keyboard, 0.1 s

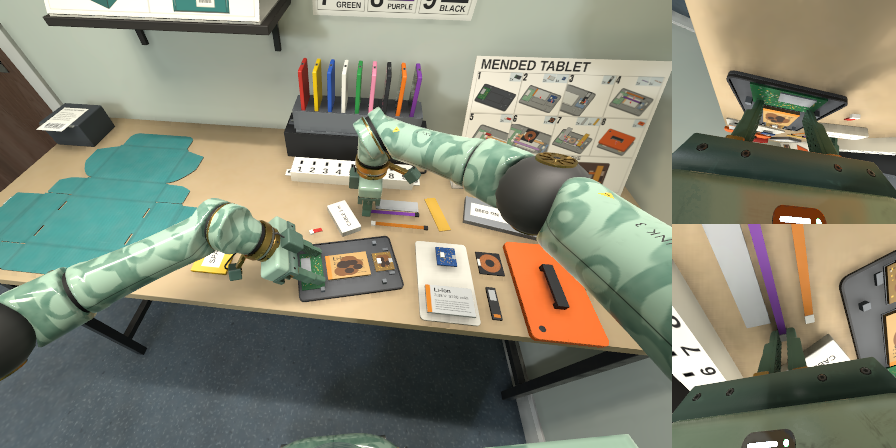R 74 523 464, 0 100 0, -11 0 -99, 10. L -40 513 302, 66 75 10, -14 0 99, 56. Base. Head -4 52. Camera 536, 0 78 62, 100 0 0

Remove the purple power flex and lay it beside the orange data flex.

R> z10
